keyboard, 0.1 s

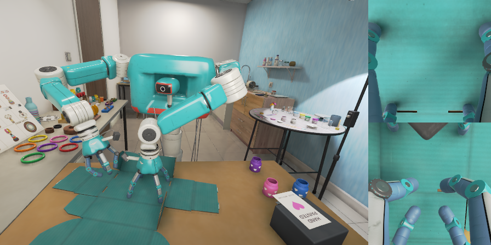R -247 362 501, 37 93 -5, -72 25 -65, 38, tips 0 -26 124, 25 0 123, 0 25 123, -25 0 123. L -96 413 486, -1 100 0, -61 0 79, 126, tips 0 74 123, 73 0 123, 0 -74 122, -74 0 122. Base. Camera 425, 2 32 95, 100 -6 0

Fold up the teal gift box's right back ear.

R> a17 f6 s18 q2 j1 x1 L> x7 ring 1 0 1
